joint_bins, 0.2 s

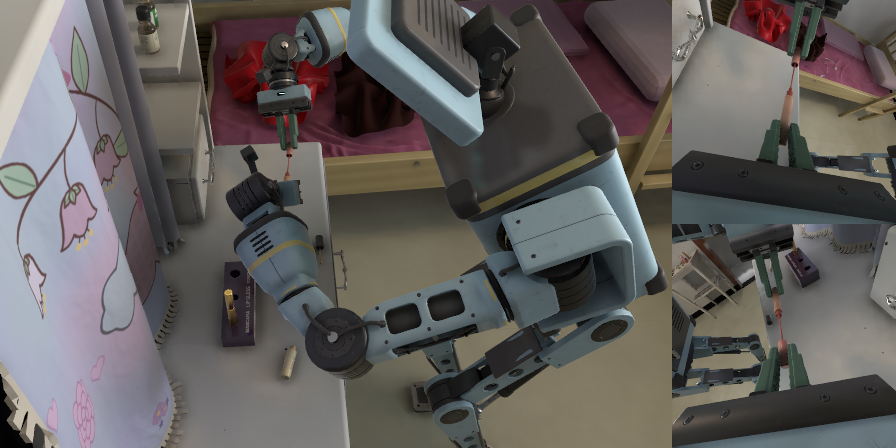R joints 62 80 -37 109 -48 69 -60, 423 -306 875, -1 81 -59, 95 -17 -24, 12. L joints 99 7 -72 85 -82 65 -26, 446 -159 866, -29 -69 -66, -96 16 24, 13. Torso joints 342. Base. Camera 483 800 1805, -10 -67 -73, -99 13 2

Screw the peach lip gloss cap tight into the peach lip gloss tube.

128 128 128 128 128 128 129 0 128 128 128 128 128 128 128 0 128 128 128 128
